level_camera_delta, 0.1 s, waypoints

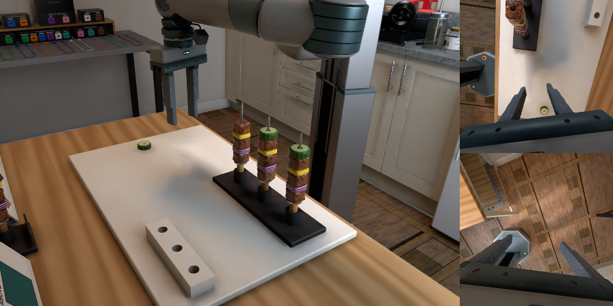R -214 202 1632, 0 100 0, -8 0 100, 128. L -108 349 875, 1 100 0, -66 1 -75, 56. Base. Camera 496, 1 46 89, 100 -1 0

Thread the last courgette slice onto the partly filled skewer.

R500500500500500500500 L448532537500496501500 B500500500
